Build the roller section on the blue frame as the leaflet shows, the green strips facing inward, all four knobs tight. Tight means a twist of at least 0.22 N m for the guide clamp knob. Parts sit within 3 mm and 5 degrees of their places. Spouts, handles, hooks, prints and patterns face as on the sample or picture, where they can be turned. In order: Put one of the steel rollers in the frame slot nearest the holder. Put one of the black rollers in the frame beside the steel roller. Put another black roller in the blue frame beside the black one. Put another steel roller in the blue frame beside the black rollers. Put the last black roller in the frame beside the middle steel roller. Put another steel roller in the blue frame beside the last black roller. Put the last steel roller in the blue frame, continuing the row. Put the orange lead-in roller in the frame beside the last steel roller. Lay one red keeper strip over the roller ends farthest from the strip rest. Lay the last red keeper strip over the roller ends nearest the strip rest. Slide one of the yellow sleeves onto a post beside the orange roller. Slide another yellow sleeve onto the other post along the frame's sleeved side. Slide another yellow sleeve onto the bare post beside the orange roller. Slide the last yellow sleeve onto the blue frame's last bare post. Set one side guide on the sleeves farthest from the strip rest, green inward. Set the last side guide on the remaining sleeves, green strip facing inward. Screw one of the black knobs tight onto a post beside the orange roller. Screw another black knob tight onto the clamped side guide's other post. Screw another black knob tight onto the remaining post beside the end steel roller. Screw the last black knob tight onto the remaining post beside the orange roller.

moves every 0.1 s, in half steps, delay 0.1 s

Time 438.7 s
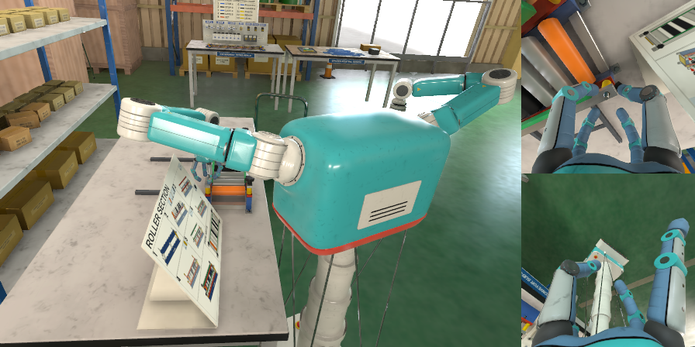C529 R640630563500600500534500406032t500477623i592500612m500523623r406500611e700561525 L463651508500600500543500410039t500527623i527500623m500474623r473500623e433575446

L501498499499390499500e500496500
L501498499500388500500
L501496499500388500500
L501496499500390500500e501494501
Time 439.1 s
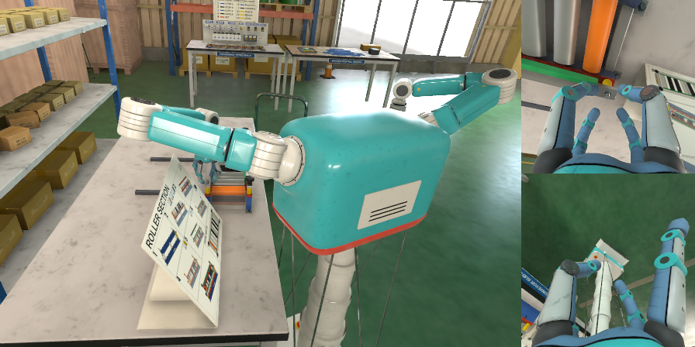C529 R640630563500600500534500406032t500477623i592500612m500523623r406500611e700561525 L463651508501600500595499468040t500527623i527500623m500473623r473500623e433575446

L499498499500390500500
L500498500500390500500
L501498499500390500500
L501498499500388500500
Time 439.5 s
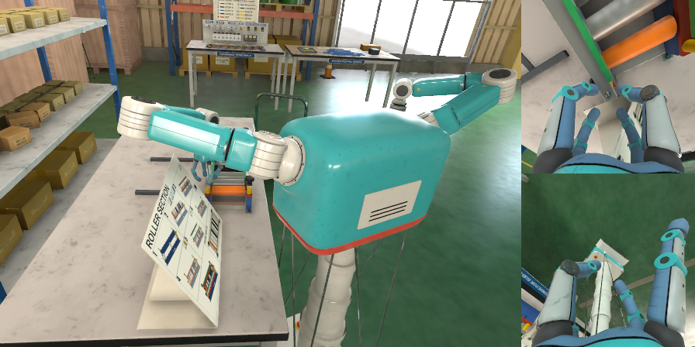C529 R640630563500600500534500406032t500477623i592500612m500523623r406500611e699561525 L463651508501600500588500547040t500527623i527500623m500473623r473500623e433575446

L501498499500388500500e501492501
L499496499500390500500
L500496500500390500500
L501498499500388500500
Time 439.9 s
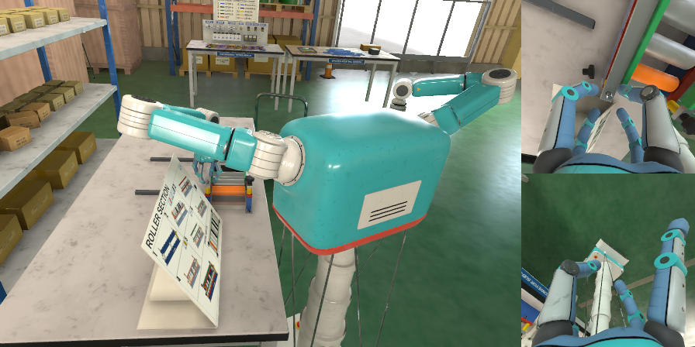C529 R640630563500600500534500406032t500477623i592500612m500523623r406500611e699561525 L463651508500600500526500597040t500527623i527500623m500473623r473500623e433574446

L501498499500390500500
L501498499501390499500e500496497
L500498500501390499500
L500498500499390499500
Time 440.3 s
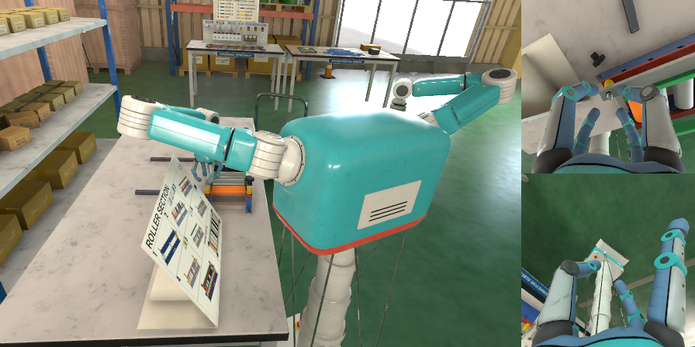C529 R640630563500600500534500406032t500477623i592500612m500523623r406500611e699561525 L463651508500600501448500585040t500527623i527500623m500473623r473500623e433574446

L499498499499388499500t500496500i495500500m500504500r505500500
L500498497499388499500t500495500m500505500e501494501
L501496499500398500500t500495500i495500500r505500500
L503496500500438500500t500495500i495500500m500505500r505500500
